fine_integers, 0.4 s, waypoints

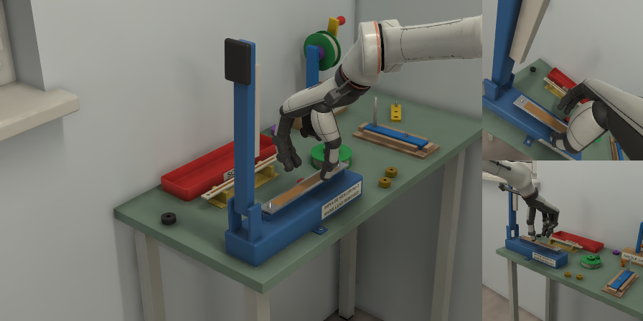R 507 -237 113, -1 0 -100, 96 -28 -1, 56, tips 21 28 177, 34 105 178, 9 105 178, -14 57 94, -31 55 85. Camera 23 1018 831, 40 -79 -46, -90 -43 -4
50675,-23681,11276,-25110,-18865,138,5615,2145,2775,17675,3361,10512,17799,899,10528,17811,-1397,5678,9364,-3055,5534,8455

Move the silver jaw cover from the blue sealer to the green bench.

51065,-22904,10330,-25141,-18821,113,5635,2153,2791,17674,3358,10539,17796,900,10484,17829,-1404,5682,9371,-2962,5538,8472
